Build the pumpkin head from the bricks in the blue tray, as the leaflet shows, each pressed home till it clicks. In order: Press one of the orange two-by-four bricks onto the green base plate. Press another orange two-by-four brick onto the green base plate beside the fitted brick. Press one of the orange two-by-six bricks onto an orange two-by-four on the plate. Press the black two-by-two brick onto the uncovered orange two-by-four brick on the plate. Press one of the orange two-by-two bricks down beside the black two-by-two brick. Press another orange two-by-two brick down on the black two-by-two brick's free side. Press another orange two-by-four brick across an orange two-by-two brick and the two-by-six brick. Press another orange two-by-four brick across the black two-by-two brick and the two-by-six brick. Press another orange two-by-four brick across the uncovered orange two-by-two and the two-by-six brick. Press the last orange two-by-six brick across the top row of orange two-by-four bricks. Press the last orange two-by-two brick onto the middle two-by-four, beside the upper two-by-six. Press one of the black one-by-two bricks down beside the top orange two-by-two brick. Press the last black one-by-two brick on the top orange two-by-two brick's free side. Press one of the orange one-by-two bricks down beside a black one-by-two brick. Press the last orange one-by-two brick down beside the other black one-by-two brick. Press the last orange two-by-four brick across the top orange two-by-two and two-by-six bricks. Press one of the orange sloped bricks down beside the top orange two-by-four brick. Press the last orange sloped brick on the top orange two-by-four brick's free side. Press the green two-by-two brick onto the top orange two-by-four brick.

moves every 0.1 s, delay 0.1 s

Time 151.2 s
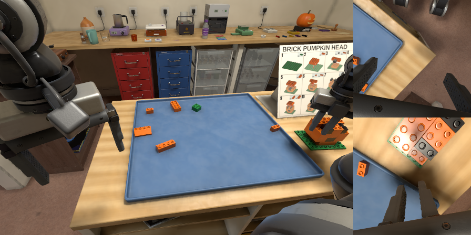C538 R610593344501600501579500439022e615517275 L460563291500600500416500445110e401525253

R473511542500528501500e492526540
R478512539499524501500
R482513532500519500500
R490514518500512500500
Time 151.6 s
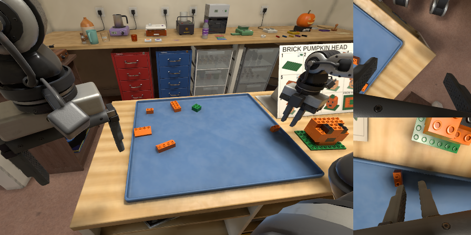C538 R598598360499600500548500412022e611527291 L460563291500600500416500445110e401525252

R496513507501505500500
R500508502
R500503500
hold
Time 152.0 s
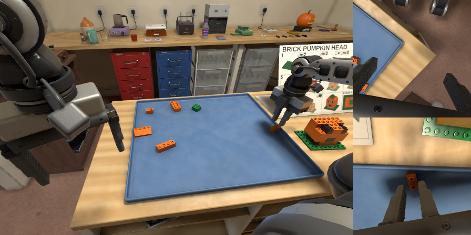C538 R596604365500600500538500408022e609531296 L460563291500600500416500445110e401525252

hold
R501504500
R501508500499501500500
R501509499
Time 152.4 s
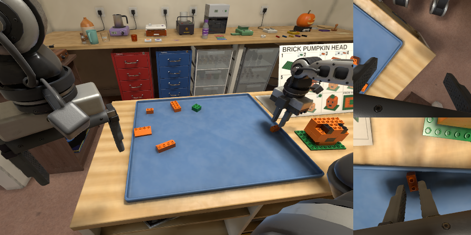C538 R596605365500600500538501408022e609530296 L460563291500600500416500445110e401525252

R501508499
R501505500
R500502500
hold
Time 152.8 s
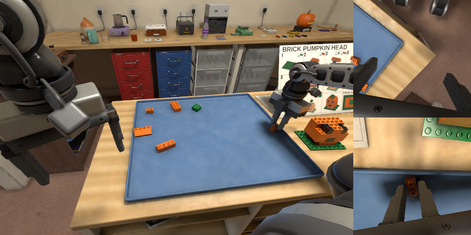C538 R596608365500600500537500407022e608531297 L460563291500600500416500445110e401525252

hold
R500500500500500499479
hold
R499500500500500500500
hold
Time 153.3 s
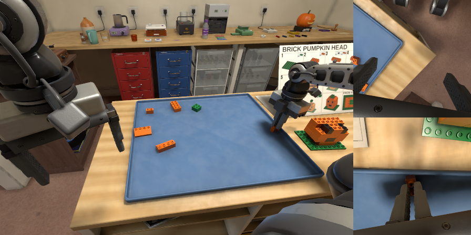C538 R596608365500600500537499407009e608531297 L460563291500600500416500445110e401525252

R500498500
R500489500
R501480500500499500500
R506475497500493500500
